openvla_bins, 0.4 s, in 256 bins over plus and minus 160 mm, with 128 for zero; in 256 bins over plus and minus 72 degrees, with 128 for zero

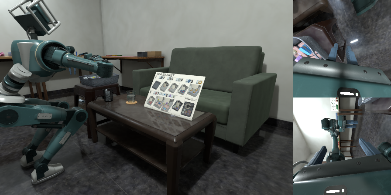R -500 -282 1294, -76 -10 64, 20 90 38, 104. L -676 -223 1503, 1 96 26, -99 4 -13, 27. Base. Camera 817, -1 -96 -26

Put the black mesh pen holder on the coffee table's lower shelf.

160 107 169 108 147 192 241 128 128 128 128 128 128 62 128 128 128
